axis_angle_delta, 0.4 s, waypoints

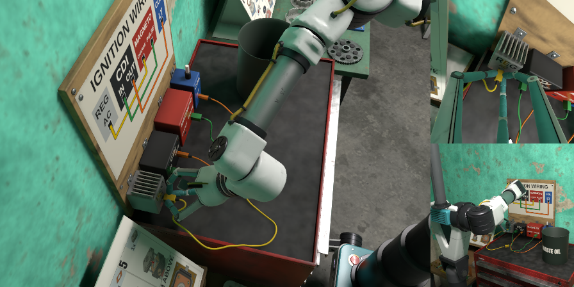R 679 153 68, 67 -3 -74, -2 -100 3, 6, tips 0 -19 196, 3 3 200, -2 4 199. Camera 458 484 857, 17 -53 -83, -96 -29 -1

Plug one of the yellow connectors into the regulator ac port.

position: -0.1 -0.3 -0.1; rotation: 0.12 -0.75 -0.66 1.0; gripper: 8.1; thumb: 0.0 4.1 -1.9; index: -5.5 -3.4 -4.5; middle: 5.3 -3.3 -4.3
